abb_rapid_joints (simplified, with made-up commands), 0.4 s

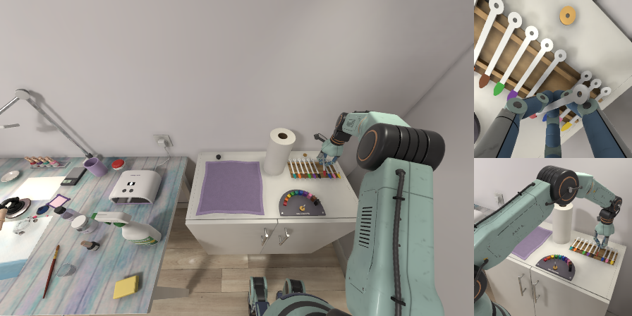R joints 18 50 63 3 58 60, 594 -200 57, 1 -1 -100, 19 -98 1, 0, tips 0 -7 148, 6 4 148, -7 4 147. Torso joints 253. Base. Camera 51 215 697, 65 4 -76, 6 -100 0
MoveAbsJ [17.9,50.4,62.8,2.9,57.8,60.0], v10, fine, tool0;
g_MoveTo 0.0;
Set_thumb [0.0,-7.2,147.8];
Set_index [6.2,3.7,148.0];
Set_middle [-6.7,3.9,147.3];
Set_torso [252.6];
Set_base [0.0,0.0,0.0];

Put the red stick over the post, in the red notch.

MoveAbsJ [18.2,51.2,61.5,3.6,58.6,59.4], v20, fine, tool0;
Set_thumb [0.0,-2.7,145.8];
Set_index [0.4,-0.1,145.0];
Set_middle [-2.0,1.5,145.5];
Set_base [0.0,-0.2,0.0];
